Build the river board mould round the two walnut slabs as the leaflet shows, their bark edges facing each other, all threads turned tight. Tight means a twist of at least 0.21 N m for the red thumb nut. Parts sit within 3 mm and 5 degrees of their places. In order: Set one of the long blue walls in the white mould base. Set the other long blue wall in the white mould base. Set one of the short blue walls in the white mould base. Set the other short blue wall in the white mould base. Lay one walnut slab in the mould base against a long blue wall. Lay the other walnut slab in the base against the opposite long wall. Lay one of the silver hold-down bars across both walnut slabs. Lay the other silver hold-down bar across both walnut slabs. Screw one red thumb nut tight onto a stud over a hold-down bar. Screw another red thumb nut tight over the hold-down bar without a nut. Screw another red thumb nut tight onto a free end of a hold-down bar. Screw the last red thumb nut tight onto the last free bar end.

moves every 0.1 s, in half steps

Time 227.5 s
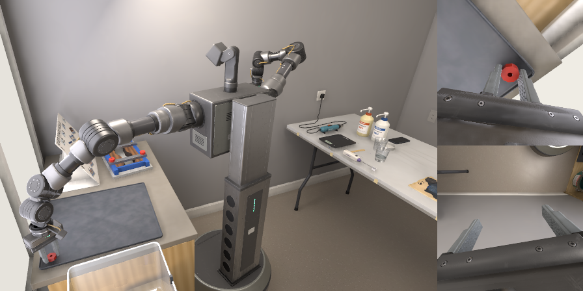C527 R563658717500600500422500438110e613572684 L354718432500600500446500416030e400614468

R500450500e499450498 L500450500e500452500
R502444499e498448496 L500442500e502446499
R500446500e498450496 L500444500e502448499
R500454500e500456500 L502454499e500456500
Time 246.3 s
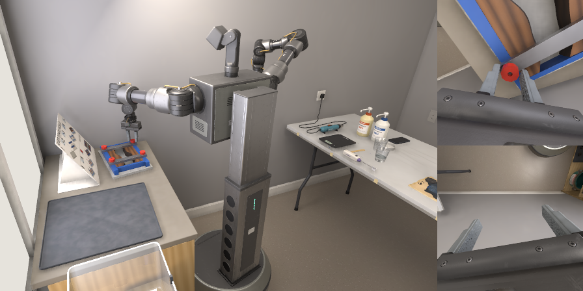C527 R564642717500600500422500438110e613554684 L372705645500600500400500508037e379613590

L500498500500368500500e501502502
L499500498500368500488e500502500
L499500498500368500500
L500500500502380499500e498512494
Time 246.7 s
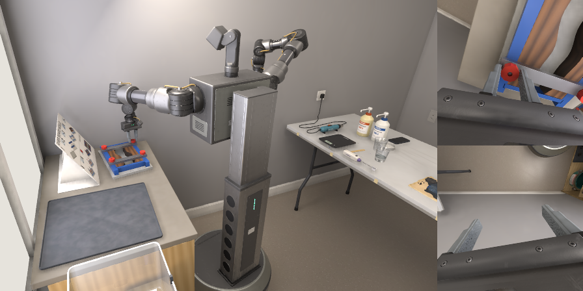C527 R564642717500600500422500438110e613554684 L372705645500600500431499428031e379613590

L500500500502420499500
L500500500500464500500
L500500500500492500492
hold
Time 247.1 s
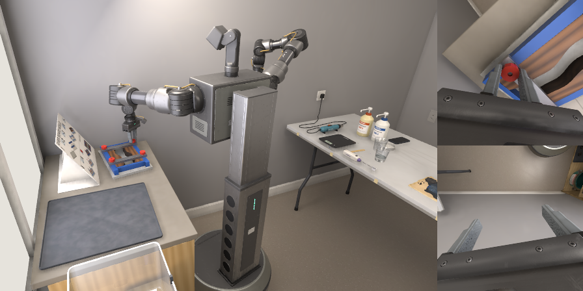C527 R564642717500600500422500438110e613554684 L372705645500600500461500408030e379615589

hold
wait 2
L500500500500546500500
L500500500500592500500
L500500500500620500500
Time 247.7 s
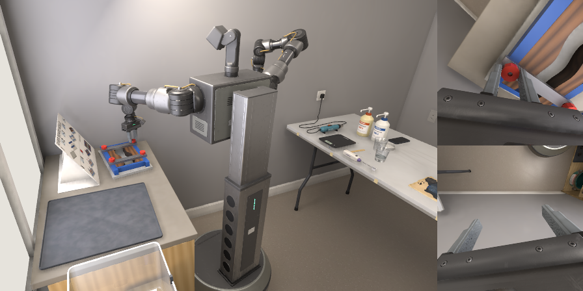C527 R564642717500600500422500438110e613554684 L372705645500600500436500423030e379614590

L500500500500622500500e501470508
L500500500500624500500
L500500500500624500500
L500500500500620500500
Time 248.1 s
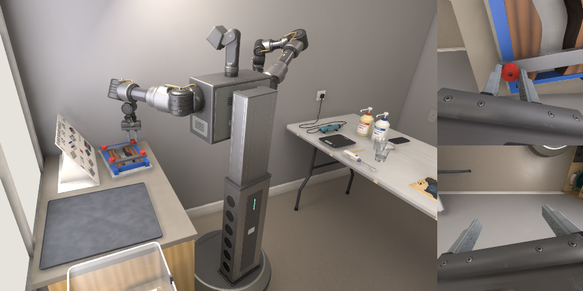C527 R564642717500600500422500438110e613554684 L372705645500600500400500494030e380608591

L500500500500622500500
L500500500500622500500
L500500500500624500500
L500500500500622500500e502488506
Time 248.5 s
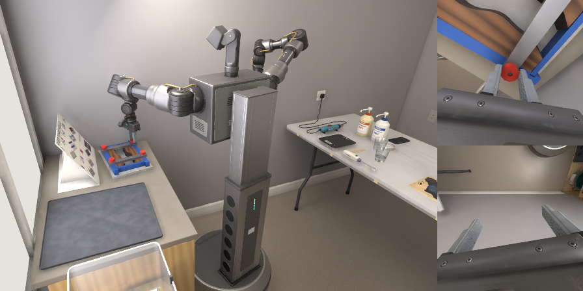C527 R564642717500600500422500438110e613554684 L372705645500600500428500569030e381604592

L500500500500622500500e503494503
L500500500500622500500e499498503
L500500500500622500500e498504501
L500500500500622500500e502506499
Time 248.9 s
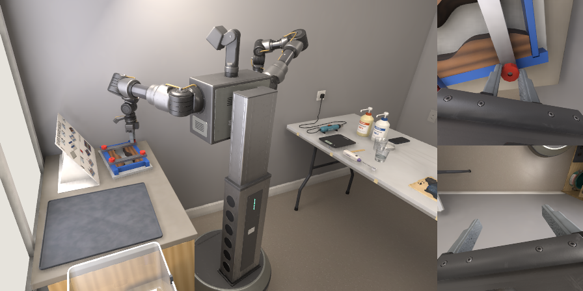C527 R564642717500600500422500438110e613554684 L372705645500600500503500600030e381604593

L500500500500622500500
L500500500500622500500e502496504
L500500500500622500500e500504500
L500500500500622500500e499508498
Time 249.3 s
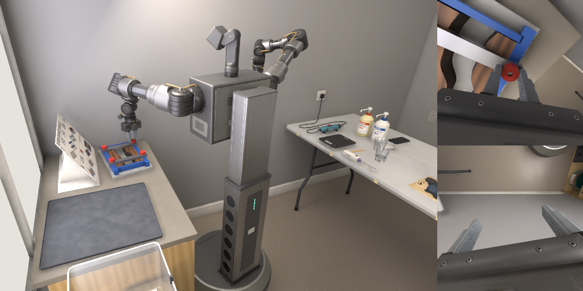C527 R564642717500600500422500438110e613554684 L372705645500600500575500566030e381604593

L500500500500622500500e498502501
L500500500500624500500e498500501
Re500500500 L500500500500624500500
L500500500500622500500e501498502
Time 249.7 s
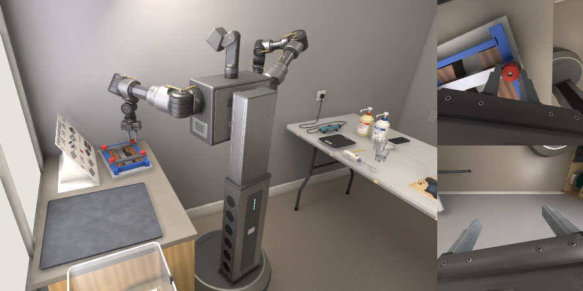C527 R564642717500600500422500438110e613555683 L372705645500600500599500489030e381604593

L500500500500622500500e497504499
L500500500502622499500e493508494
L500500500502622499500
L500500500500622500500
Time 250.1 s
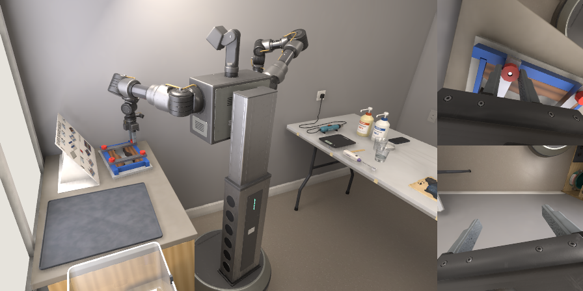C527 R564642717500600500422500438110e613554684 L372705645500600500559500419030e381603593

L500500500500614500510
L500500500500574500507
L500500500500520500500
L500500500500452500500
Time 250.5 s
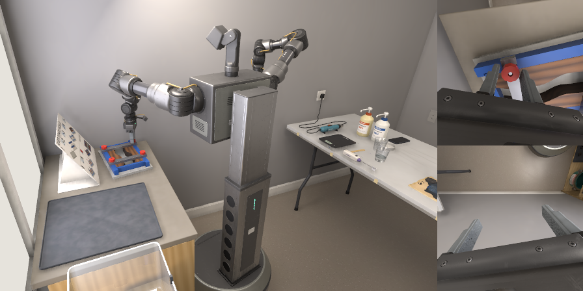C527 R564642717500600500422500438110e613554684 L372705645500600500511500401037e382600595

L499500498500402500500
L499500498500376500500
L497500499500370500500
L500500500500370500500
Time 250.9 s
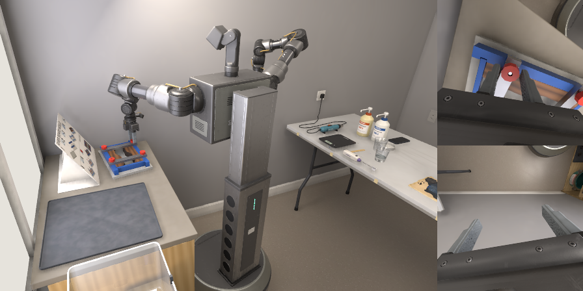C527 R564642717500600500422500438110e613554684 L372705645500600500575500434037e381605592

L500500500500368500500
L500500500500368500500
L499500498500370500500
L500500500500372500500
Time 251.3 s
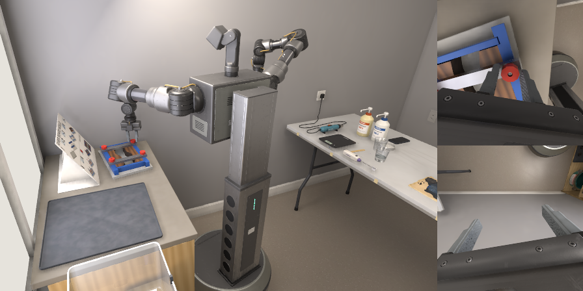C527 R564642717500600500422500438110e613554684 L372706645500600500599500516037e379611590

L500500500500368500500e498514496
L502500499500368500500e498504501
L500498500498368501500
L500498500500370500500e499502503
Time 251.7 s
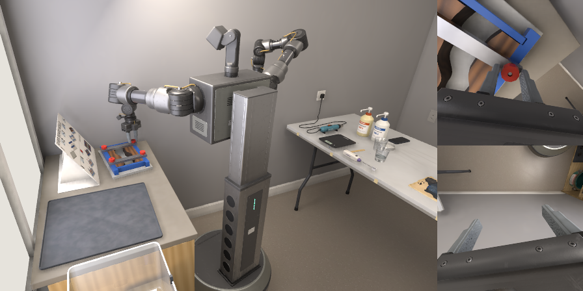C527 R564642717500600500422500438110e613554684 L372705645500600500549500587037e379613590

L500500500500370500500e501496502
L499500498500370500500e500494500
L500500500500370500500e501498502
L500500500500370500500e500502500
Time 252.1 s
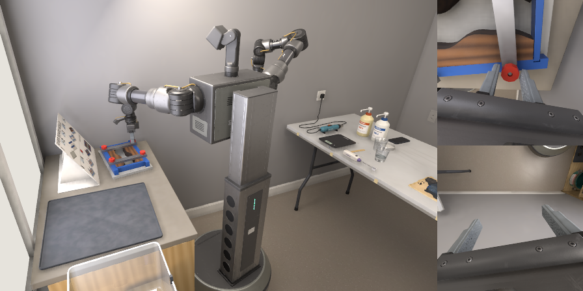C527 R564642717500600500422500438110e613554684 L372706645500600500464500593037e379613590

L500500500500370500500e500502500
L500500500500368500500e501498502
L500500500500370500500e501502502
L500498500500370500500e501500502
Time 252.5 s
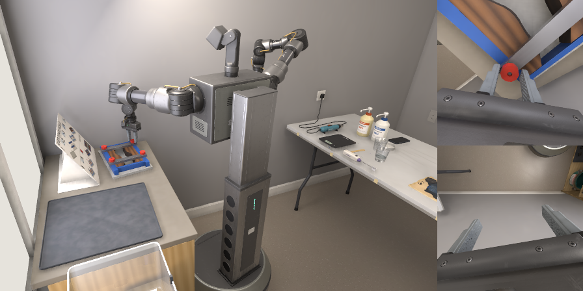C527 R564642717500600500422500438110e613554684 L372705645500600500405500532037e379613590

L501500497500370500500e499498503
L500500500500370500500e501498502
L500500500500370500487e501504502
L500500500500368500500
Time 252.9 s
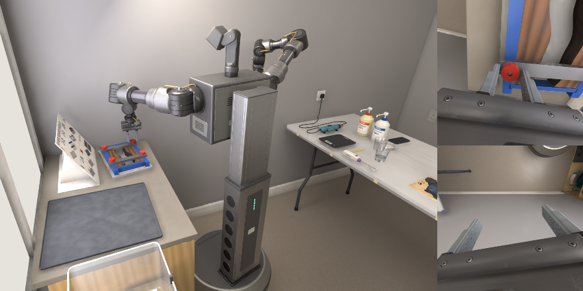C527 R564642717500600500422500438110e613554684 L372705645500600500415500447037e380613590

L500500500500376500500
L499500498500420500500e500512496
L500500500500466500500
L500500500500492500491
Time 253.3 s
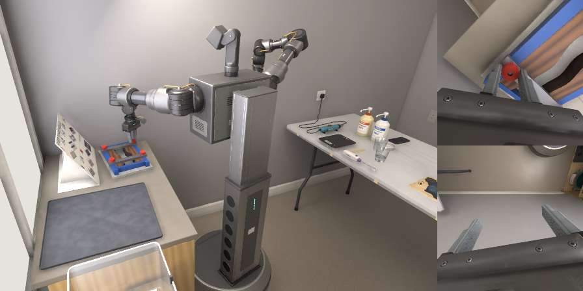C527 R564642717500600500422500438110e613554684 L372705645500600499458499409031e380616590

hold
hold
hold
hold
L500500500500548500500
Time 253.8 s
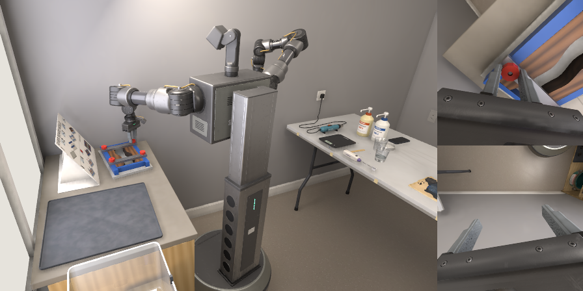C527 R564642717500600500422500438110e613554684 L372705645500600500459499409031e380616590

L500500500500594500500
L500500500500622500500e500474504
L500502500500624500500
L499502498500626500500
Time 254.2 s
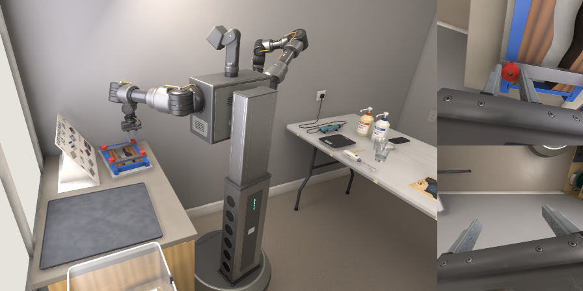C527 R564642717500600500422500438110e613554684 L372705645500600500409500458031e380612590

L499502498500626500500
L499500498500626500500e501470508
L499500498500624500500
L499500498500626500500
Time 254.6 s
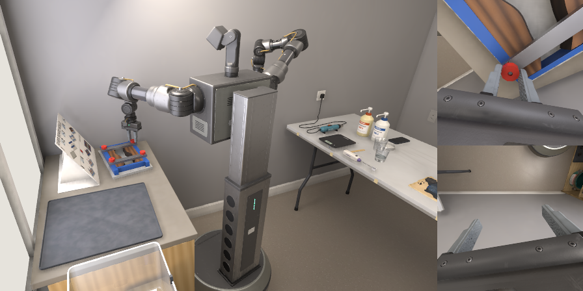C527 R564642717500600500422500438110e613554684 L372705645500600500409500541031e380607592

L499500498500626500500
L499500498500626500500e505490507
Re500498500 L497500499498624501500e502496506
L497500499498624501500e502502504
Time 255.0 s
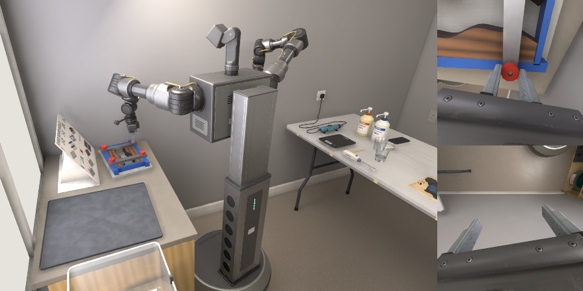C527 R564642718500600500422500438110e613553684 L372705645500600500470500596031e381604593

L497500499500622500500e497506499
L497500499500610500500
L498500501500596500500e503498503
L498500501500586500500
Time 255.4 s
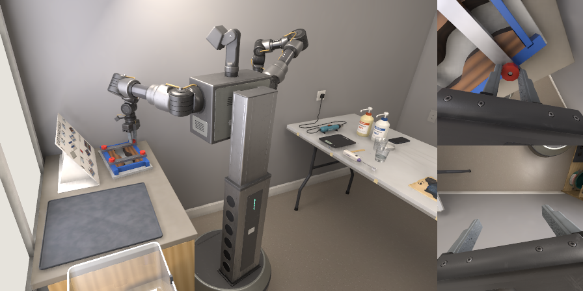C527 R564642717500600500422500438110e613554684 L372706645501600500543500590031e381604593

L498500501501584502500e500502500
Re500502500 L498500501501584502500
L498500501500580500500e498504501
L500500500500564500500
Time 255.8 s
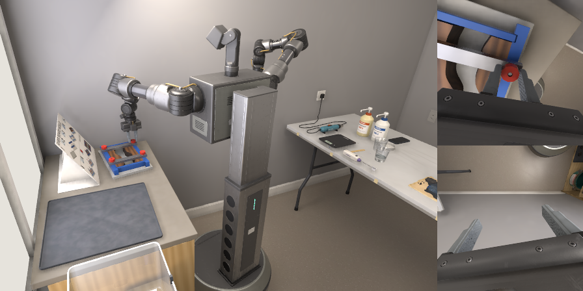C527 R564642717500600500422500438110e613554684 L372706645500600500584500554031e381604593

L499500498500544500500
L499500498500532500504
L499500498500528500500
L499500498500530500504e497502499
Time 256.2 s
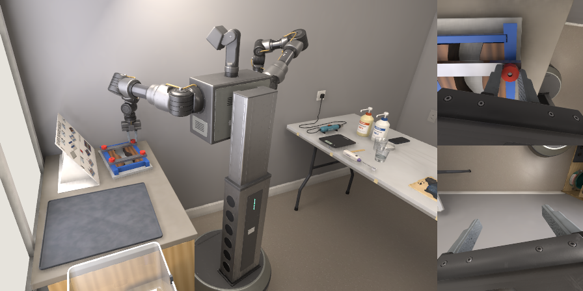C527 R564642717500600500422500438110e613554684 L372706645500600500595500531029e381603593

L500500500500490500500e498502501
L500500500500480500500
hold
hold
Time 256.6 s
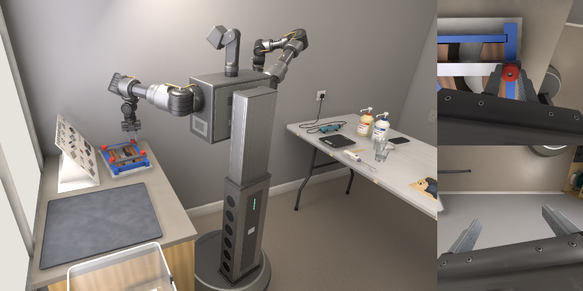C527 R564642717500600500422500438110e613554684 L372706645500600500594500534029e381603593

hold
L500500500500546500500e499506498
L500500500500586500500e497508499
L500500500500576500500
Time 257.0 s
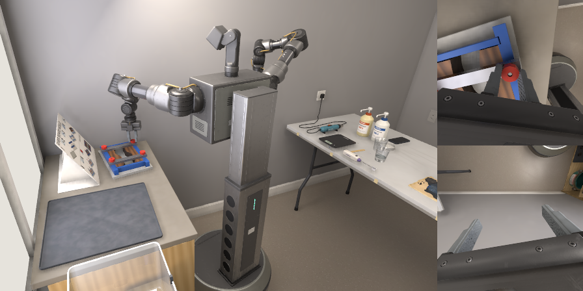C527 R564642717500600500422500438110e613554684 L372706645500600500600500501030e381604593

L499500498500538500500
hold
hold
hold
L499500498500502500512
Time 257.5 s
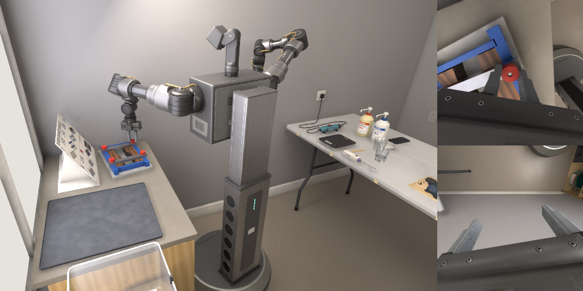C527 R564642717500600500422500438110e613554684 L372706645500600500600500493030e381604593

hold
hold
hold
L500486500
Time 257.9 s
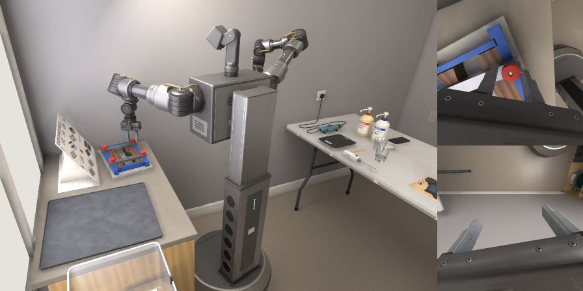C527 R564642717500600500422500438110e613554684 L372706645500600500600500493042e381604593

L501464502
L498438496
L499418487
L495408474
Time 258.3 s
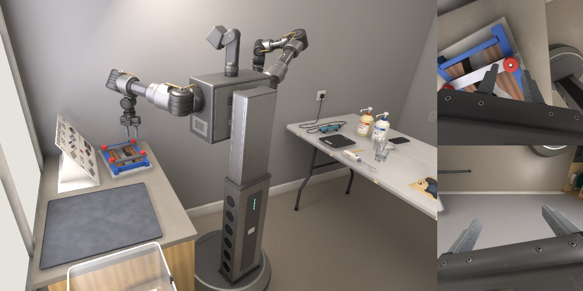C527 R564642718500600500422500438110e613554684 L372695644500600500600500492042e379597590

L492404460
L490418454
L491438458
L494466470
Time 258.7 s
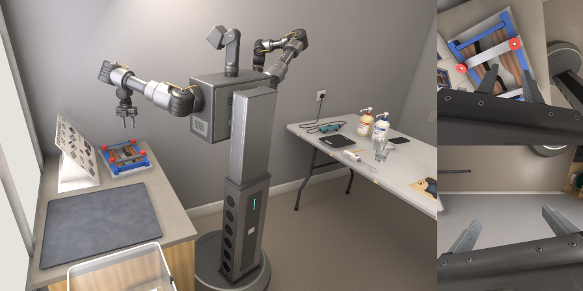C527 R564642717500600500422500438110e613554684 L370679637500600501600500492042e376586580

L496486486
hold
hold
hold
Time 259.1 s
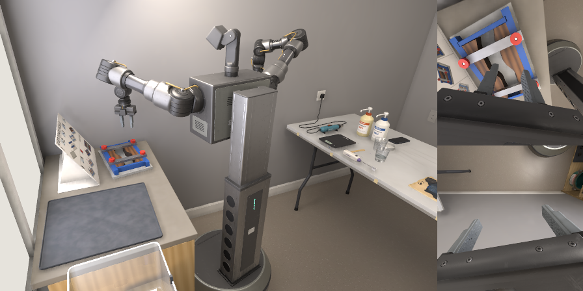C527 R564642717500600500422500438110e613554684 L369677635500600500600500492042e375584578

hold
hold
hold
hold
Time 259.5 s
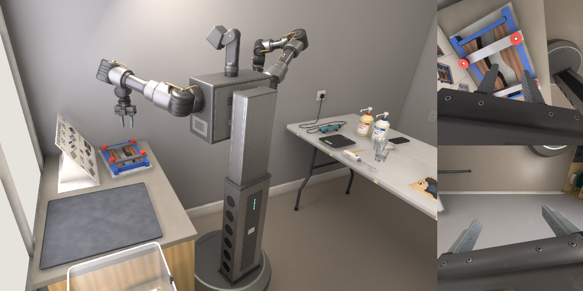C527 R564642717500600500422500438110e613554684 L369677635500600500600500492042e375584578

hold
hold
hold
hold
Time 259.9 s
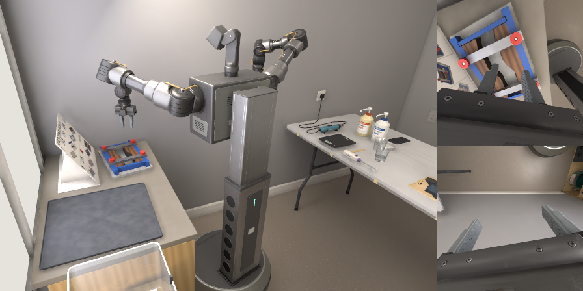C527 R564642717500600500422500438110e613554684 L369677635500600500600500492042e375585578

done
